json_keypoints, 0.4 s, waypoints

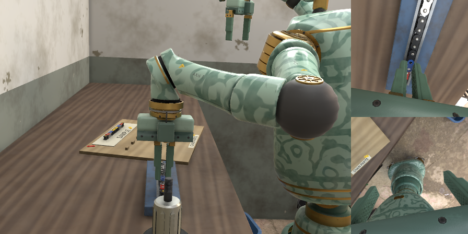R 394 -118 1172, 0 0 -100, 0 -100 0, 110. L 225 492 904, -3 5 -100, -76 -65 -1, 10. Camera -229 1091 1205, 57 -79 -23, -81 -59 5
{"right": {"points": [394.3, -117.9, 1291.7, 394.2, -52.9, 1171.7, 394.2, -182.9, 1171.7]}, "left": {"points": [228.7, 486.3, 1024.2, 213.4, 482.6, 904.3, 236.1, 501.8, 904.5]}}

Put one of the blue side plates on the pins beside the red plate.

{"right": {"points": [394.5, -117.9, 1291.5, 395.1, -52.9, 1171.5, 393.6, -182.9, 1171.5]}, "left": {"points": [228.6, 487.0, 1016.9, 214.1, 484.0, 897.1, 234.7, 501.5, 897.1]}}
